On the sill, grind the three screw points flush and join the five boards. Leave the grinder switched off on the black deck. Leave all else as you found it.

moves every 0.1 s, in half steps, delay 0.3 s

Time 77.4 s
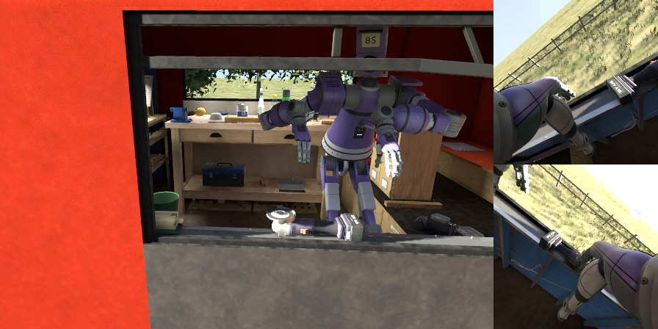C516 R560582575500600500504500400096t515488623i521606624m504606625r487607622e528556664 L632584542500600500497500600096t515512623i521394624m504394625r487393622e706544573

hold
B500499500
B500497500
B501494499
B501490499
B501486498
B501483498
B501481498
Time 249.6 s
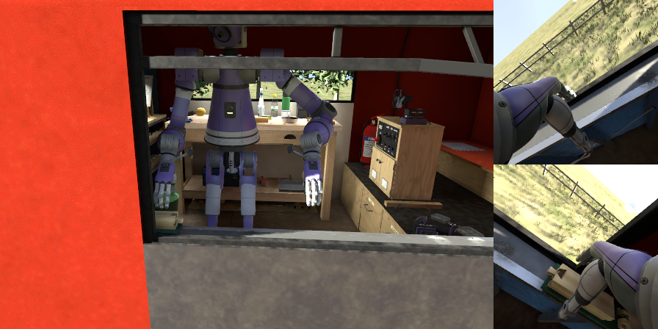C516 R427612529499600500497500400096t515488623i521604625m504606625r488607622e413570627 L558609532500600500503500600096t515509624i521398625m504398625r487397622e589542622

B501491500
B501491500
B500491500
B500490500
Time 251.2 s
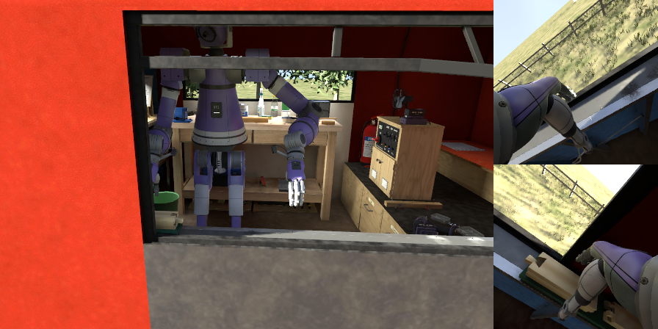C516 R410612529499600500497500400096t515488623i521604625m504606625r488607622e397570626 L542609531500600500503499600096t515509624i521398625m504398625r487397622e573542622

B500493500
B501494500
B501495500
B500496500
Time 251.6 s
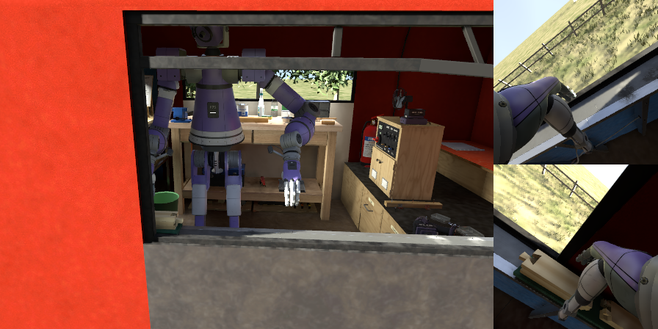C516 R407612528499600500497500400096t515488623i521604625m504606625r488607622e393570626 L539609531500600500503500600096t515509624i521398625m504398625r487397622e569542622

B500497500
Rm500501500 B500498500
hold
B500499500
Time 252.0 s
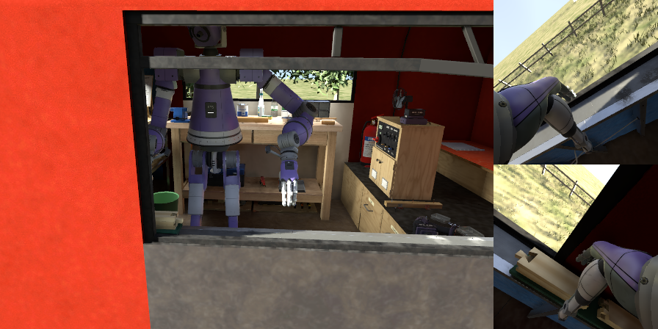C516 R405612528499600500497500400096t515488623i521604625m504606625r488607622e391570626 L536609531500600501503499600096t515509624i521398625m504398625r487397622e567542622

hold
B500498500
B500497500
B500496500
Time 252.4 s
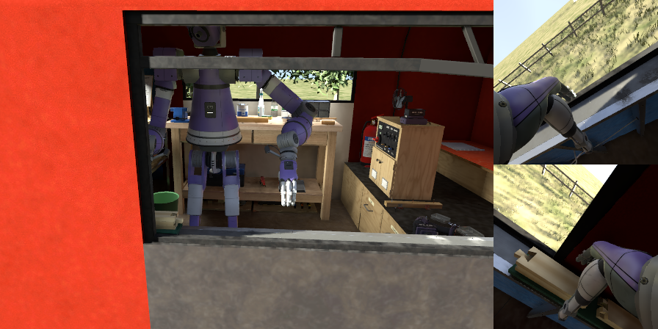C516 R404612528499600500497500400096t515488623i521604625m504606625r488607622e391570626 L536609531500600500503500600096t515509624i521398625m504398625r487397622e566542622

B501496500
B501495500
B500495500
B500495500
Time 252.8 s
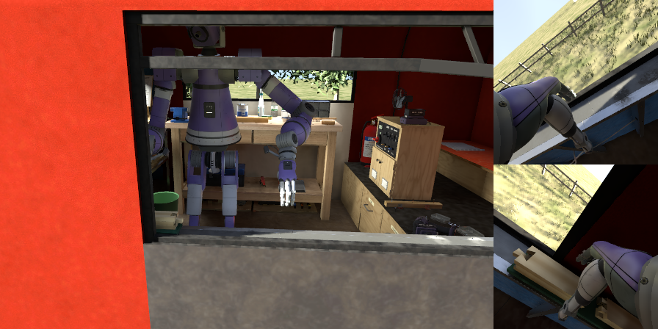C516 R403612528499600500497500400096t515488623i521604625m504606625r488607622e389570626 L535609531500600500503500600096t515509624i521398625m504398625r487397622e565542622

B500495500
B500496500
B500497500
Rm499502500 B500497500
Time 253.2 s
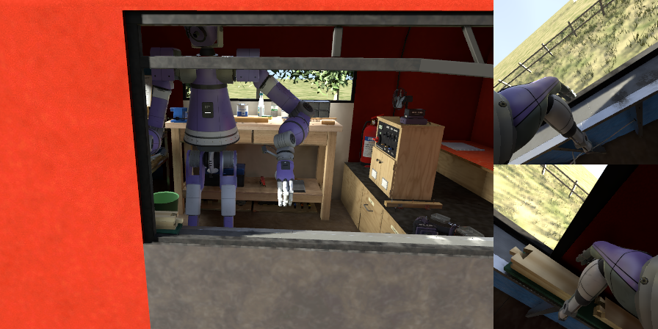C516 R401612528499600500497500400096t515488623i521604625m504605625r488607622e387570626 L533609531500600500503500600096t515509624i521398625m504398625r487397622e563542622

hold
hold
Rm500502499
Rm500503499
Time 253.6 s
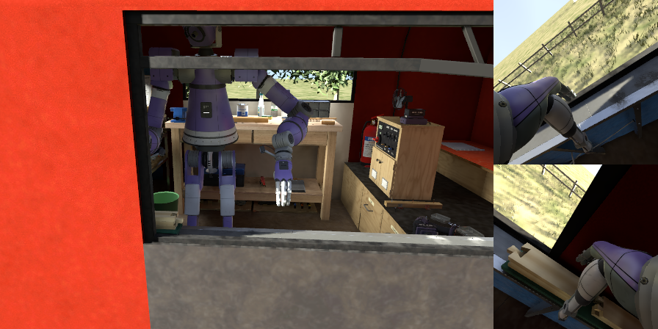C516 R399612528499600500497500400096t515488623i521604625m504605625r488607622e386570626 L531609531500600500503500600096t515509624i521398625m504398625r487397622e562542622

hold
hold
R500500500
hold
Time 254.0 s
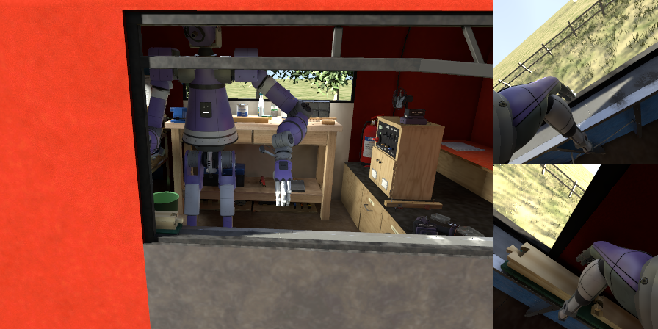C516 R399612528499600500497500400096t515488623i521604625m504606625r488607622e386570626 L531609531500600500503500600096t515509624i521398625m504398625r487397622e562542622

hold
hold
Rm500503499
hold
hold
hold
hold
hold
R500500500
hold
Rm500504499
Rm500503500
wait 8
Rm501502499
hold
hold
Rm500502499
hold
hold
hold
hold
hold
hold
Rm500502500
hold
hold
hold
hold
R501500503t500502501i500499500m500501499 Lt500499500i500499499m500501500
R501496520t500512502i500494501m500494500r500494500 Lt500494500i500504500m500507500r500506500
R502494538t500517501i500489500m500488500r500488500 Lt500488500i500510500m500512500r500512500
R501494530m500487500r500489500 Lt500488500m500512500r500512500
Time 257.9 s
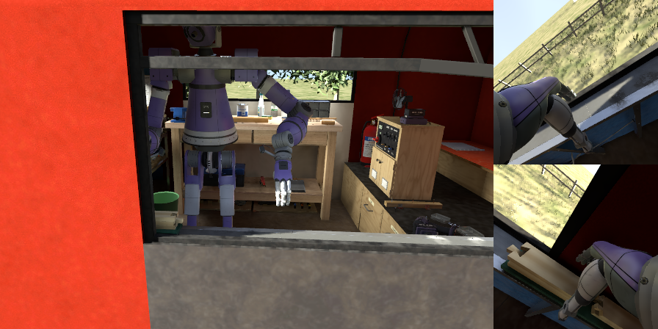C516 R399612529499600500497500400096t515488623i521604625m504607625r488607622e386570626 L531609531500600500503500600096t515509624i521398625m504398625r487397622e562542622

Rt500503499i500495498m500488500r500489500 Lt500496500i500505498m500505500r500505500
Rt500502500m500495500r500496500 Lt500498500i500495499r500503500
Rt500502500m500500501r500495500 Lt500490500i500501500m500504500
Rt500502500i500497500m500498500 Lt500498500i500503500m500502500
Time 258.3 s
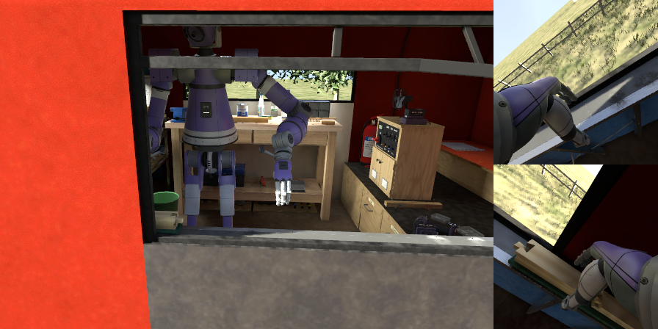C516 R399611534499600500497500400076t515503624i521592626m504596625r488596622e385570631 L531609531500600500503500600074t515498624i521408626m504409625r487408622e562542622

Rt500501500 Li500504500m500501500
Lt500501500i501500500
Lt500502500i500502500
Lt500501500i500502500
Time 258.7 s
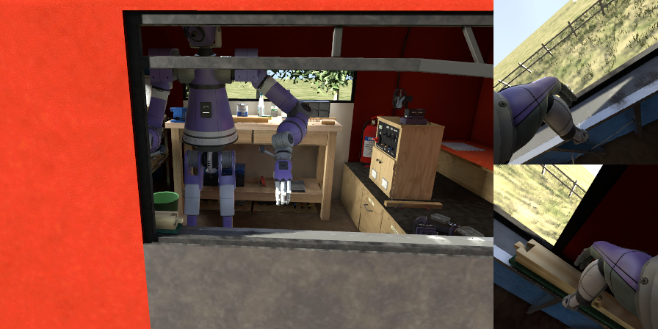C516 R399611534499600500497500400071t515505624i521591625m504591626r488590622e385570631 L531609531500600501503499600065t515491625i521409626m504413625r487411622e562542622

hold
hold
R501502498
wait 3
B500499500
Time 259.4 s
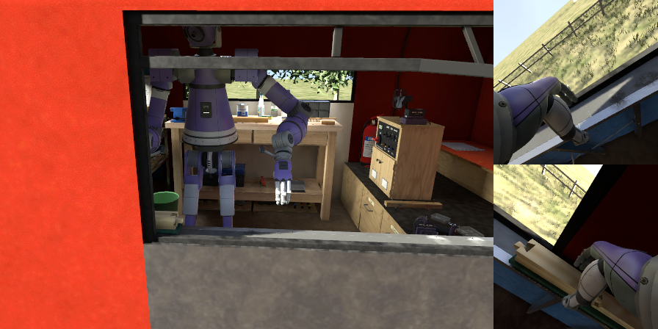C516 R399611534499600500497500400068t515505624i521588625m504589625r488589622e385570631 L531609531500600500503500600068t515494625i521411626m504412625r487411622e562542622

B500496500
B500493500
B500489499
B500484499
B500480499
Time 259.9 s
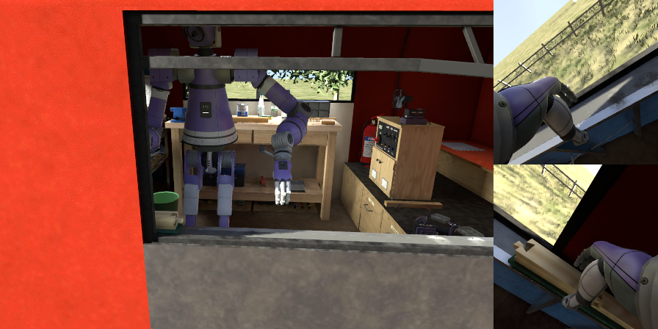C516 R399611534499600500497500400068t515505624i521588625m504589625r488589622e384570631 L530609531500600500503500600068t515494625i521411626m504412625r487411622e561542622

B500477499
B500475498
B500471498
B500468498
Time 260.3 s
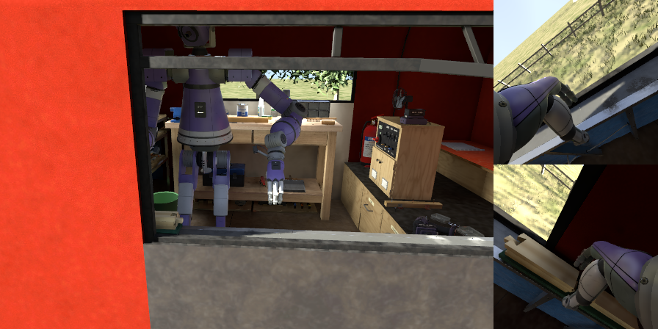C516 R391611534499600500497500400068t515505624i521588625m504589625r488589622e378570631 L522609531500600500503500600068t515494625i521411626m504412625r487411622e555542621

B500467498
B500465498
B500463498
B500462498
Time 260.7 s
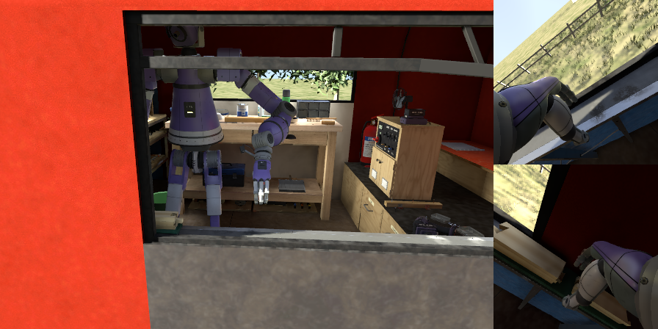C516 R378611535499600500496500400068t515505624i521588625m504589625r488589622e366570632 L509609531500600500503500600068t515494625i521411626m504412625r487411622e542542621

B500462498
B500461498
B500462498
B500463498
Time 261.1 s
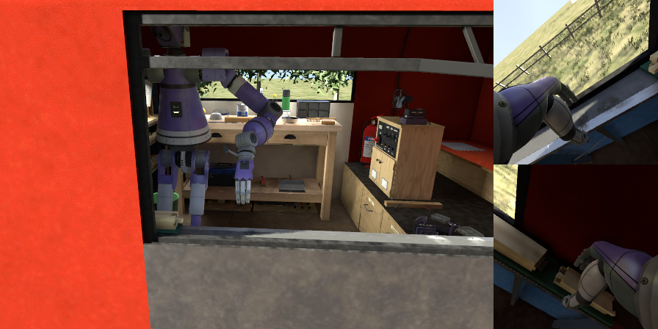C516 R361611536499600500495500400068t515505624i521588625m504589625r488589622e350570633 L492609531500600500504500600068t515494625i521411626m504412625r487411622e527542621

B500463498
B500464498
B500466498
B500468498
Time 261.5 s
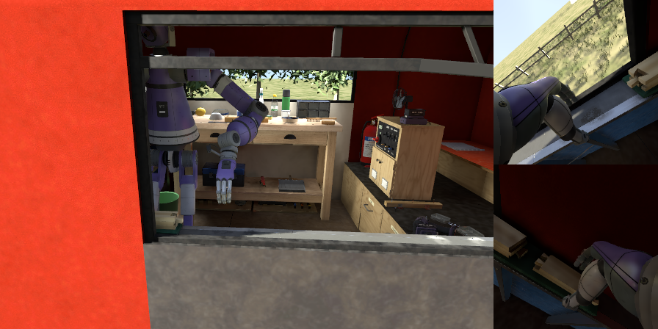C516 R344611537499600500495500400068t515505624i521588625m504589625r488589622e334570634 L475609531500600500505500600068t515494625i521411626m504412625r487411622e510542621

B500471498
B500474499
B500478499
B500481499
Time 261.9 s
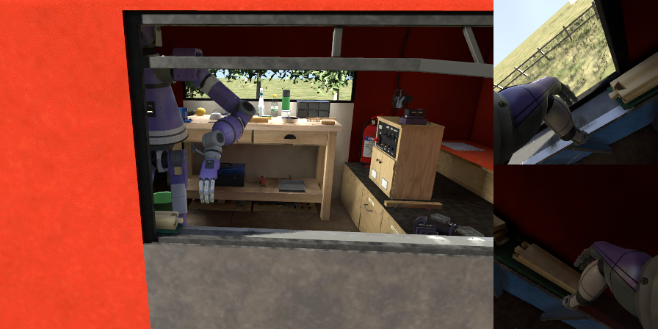C516 R329611538500600500494500400068t515505624i521588625m504589625r488589622e319570635 L460609531500600500505500600068t515494625i521411626m504412625r487411622e495542621

B500484499
B500488499
B500493499
B500496500
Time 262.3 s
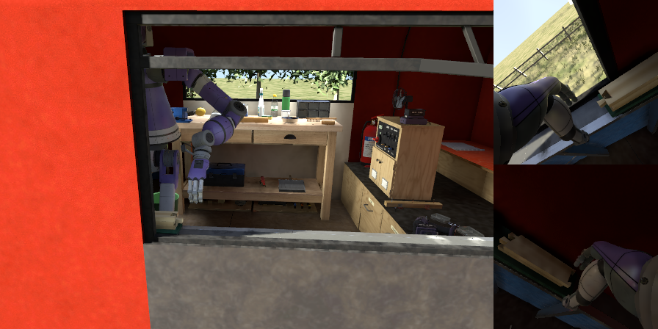C516 R319611538499600500494500400068t515505624i521588625m504589625r488589622e309570636 L451609532500600500506500600068t515494625i521411626m504412625r487411622e485542621

hold
hold
hold
R523502496499500497500t500497500i500503500m500503500r500503500
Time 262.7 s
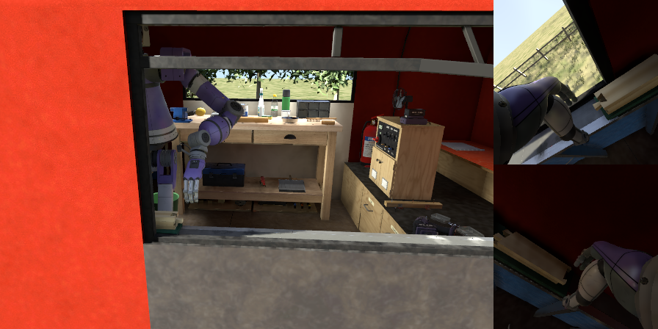C516 R316611539499600500494500400068t515505624i521588625m504589625r488589622e305570636 L448609532500600500506500600068t515494625i521411626m504412625r487411622e481542621

R553506491500500496500t500491500i500509500m500508500r500509500
R586508485500498494500t500487500i500509501m500512500r500512500e522504477
R611510482499498491500i500507501e506500464
R619512479498498488500i500505500e505498457
R613516481498498488500r500502500e508496454
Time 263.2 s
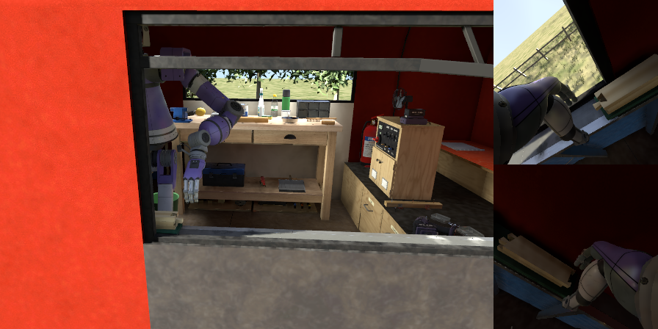C516 R322612538501600500494500400075t515502624i521592625m504592625r488593622e309571635 L448609532500600500506500600068t515494625i521411626m504412625r487411622e481542621

R586534485e499494459
R545552495500498496500e497496475
R518540499e499498491
hold
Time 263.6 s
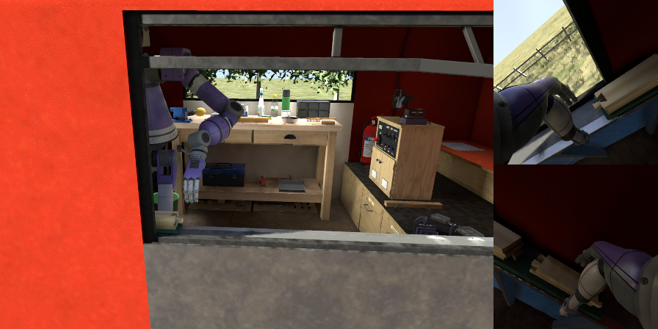C516 R346614534508600499495500400094t515492624i521601626m504601625r488601622e311570626 L448609532500600500506500600068t515494625i521411626m504412625r487411622e481542621

hold
hold
hold
hold
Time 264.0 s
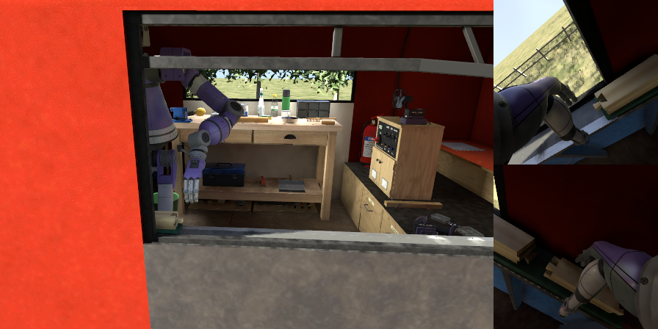C516 R353621533510599499496500400094t515492624i521601626m504601625r488602622e311570623 L448609532500600500506500600068t515494625i521411626m504412625r487411622e481542621

hold
R499504497494500500500
R500508496487502501500
R499514493480502501500
R499518491474500500500
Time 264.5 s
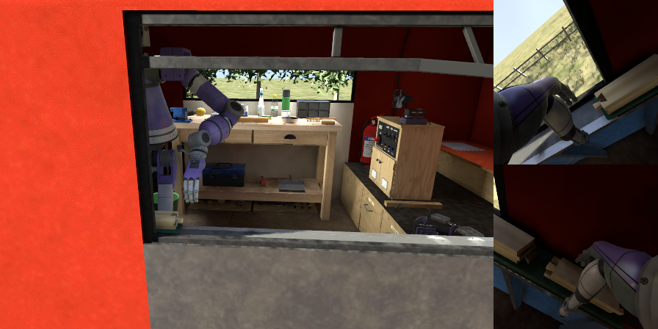C516 R353622533510599499496499400094t515492624i521601626m504601625r488602622e311570623 L448609532500600500506500600068t515494625i521411626m504412625r487411622e481542621

R497522490470500501500e503504525
R499524493471500501500e503504520
R500528496480500501500e510504513
R501530498489500500500e517502507
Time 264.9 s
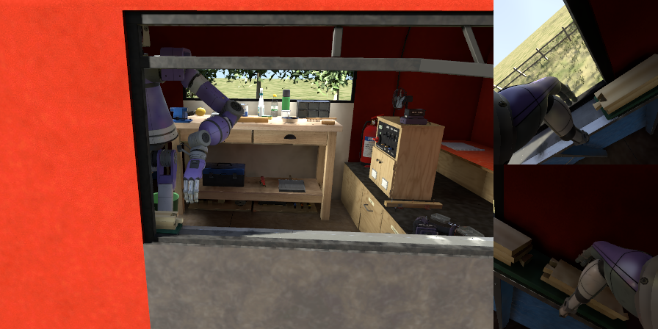C516 R352625530510598483495483402094t515492624i521602625m504601625r488602622e312570627 L448609532500600500506500600068t515494625i521411626m504412625r487411622e481542621

R501526498m500502500
R501520498
hold
Rm500502500
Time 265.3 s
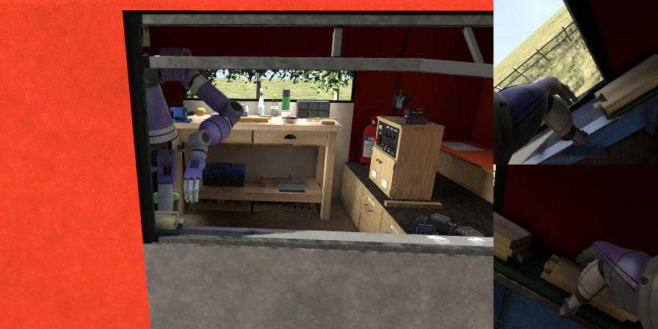C516 R352630529509595470496471405094t515492624i521602626m504600625r488602622e313571630 L448609532500600500506500600068t515494625i521411626m504412625r487411622e481542621

hold
Rm500503500
Rt500504500i500498500m500499500r500498500
R499494497511498500500t500506500i500495500m500496499r500496500
R498488499522494500500
R499488502528492500500t500505500i500496500m500496500r500496500
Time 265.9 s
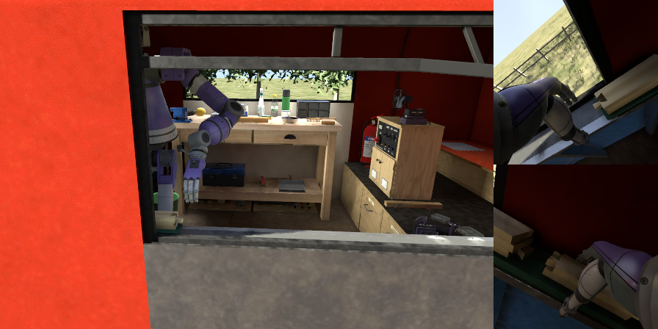C516 R352632529509595470496471405094t515492624i521602626m504600626r488602622e315571630 L448609532500600500506500600068t515494625i521411626m504412625r487411622e481542621

R500488504530492499500t500506500i500496500m500495500r500496500
R502488505530492499500t500506500i500496500m500495500r500496500
R501488503527492498500t500506500i500496500m500495500r500496500
R500492500517494500500t500506500i500496500m500495500r500496500
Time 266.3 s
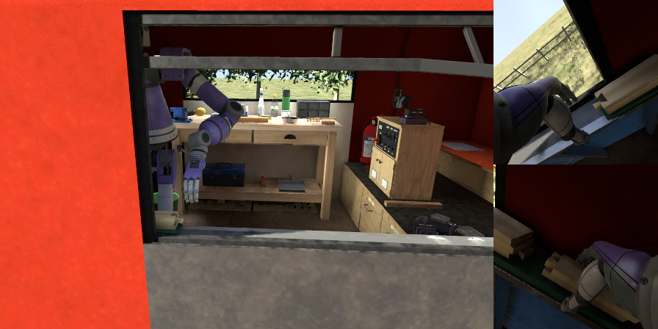C516 R352631529510598483499483402083t515498624i521596626m504596625r488598622e310570625 L448609532500600500506500600068t515494625i521411626m504412625r487411622e481542621

Rt500505500i500496500m499500500r500496500
Rt500505500i500496500m500502500r500496500
R501500498t500505500i500496500r500496500
Rt500504500i500496500r500496500
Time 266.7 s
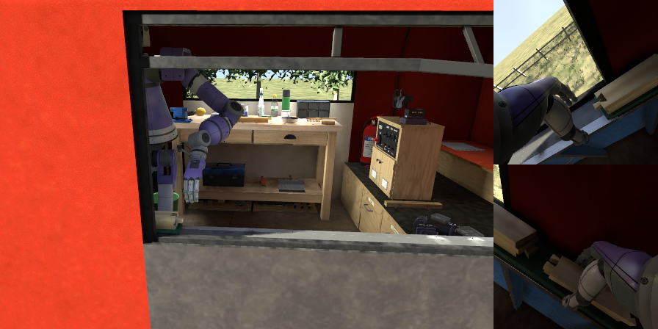C516 R352628531511599501504501400070t515506624i521591626m504590625r488593622e305567617 L448609532500600500506500600068t515494625i521411626m504412625r487411622e481542621

R499500497t500504500i500496500r500496500
R499500497t500504500i500496500r500496500
Ri500496500r500496500
R500500496t500503500i500496500r500495500
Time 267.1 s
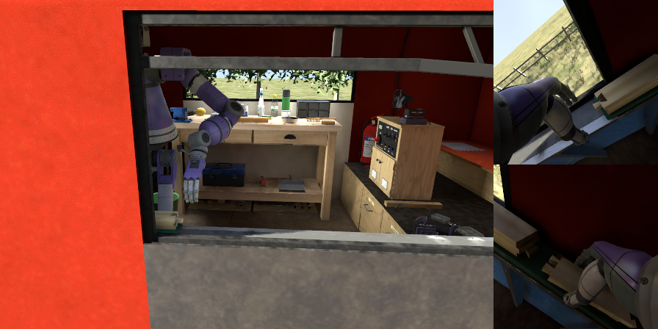C516 R352628530510599502504501400062t515512624i521587626m504591625r488588622e306567616 L448609532500600500506500600068t515494625i521411626m504412625r487411622e481542621

Rt500505500m500498500r500498500
Rt501521496i500489499m500494499
Rt503536490i500481497m500490499r500495499
Rt503539488i500477496m500491499r500493499
Rt504539487i500472494m500491499
